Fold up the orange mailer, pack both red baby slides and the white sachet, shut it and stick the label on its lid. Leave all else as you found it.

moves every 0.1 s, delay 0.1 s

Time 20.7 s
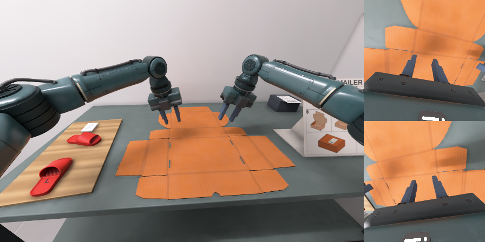C531 R547568367477596513597522509040e593531295 L491569361522596515597477503040e423528304 E501530

R527504443494500496500 L481504441493500504500
R527505443494500496500 L481505441494500503500
R527505444495500496500 L481506440494500503500e470498484
R527508445495500496500 L481509442494500503500e472498483
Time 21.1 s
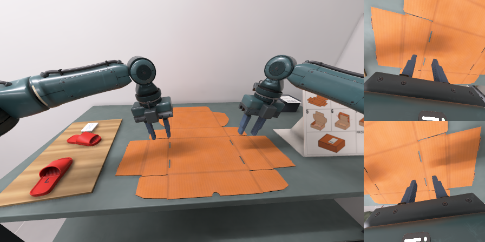C531 R558569342484599505599515507040e611532282 L482570336516599507599484505040e407527298 E501530

R527519449496500496500 L480519447495499504500
R525530457497500497500 L481530454497500504500
R519535470498500498500 L485536467498500503500
R511534482499500498500 L491535481
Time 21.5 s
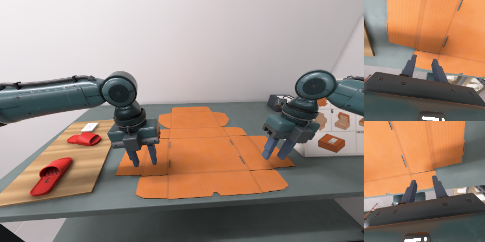C530 R570576321490600500599510506040e624536266 L474578313510599501599490506040e396528291 E501530

R505528492 L495529492499500501500
R502521498 L499521498
R500511500 L500511500
hold
